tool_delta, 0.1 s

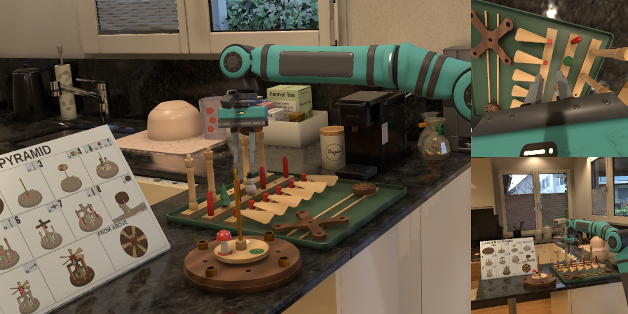R -11 420 1616, -4 98 -19, -98 0 18, 27. Camera 1469, -2 25 97, 100 8 0

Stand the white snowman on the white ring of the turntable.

R432500494493498535500
